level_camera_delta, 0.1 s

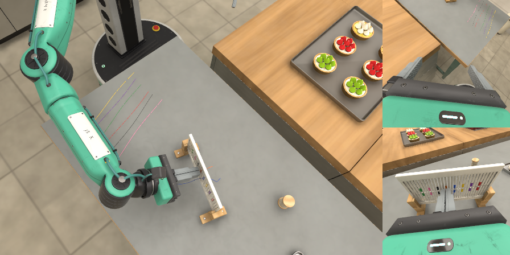R 59 727 176, 87 41 29, 36 -10 -93, 1. L 134 693 756, -17 65 -74, -98 -4 19, 110. Camera 828, 6 92 39, 100 -7 0

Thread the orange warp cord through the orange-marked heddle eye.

R502501501500500500508 L500500500500500500500
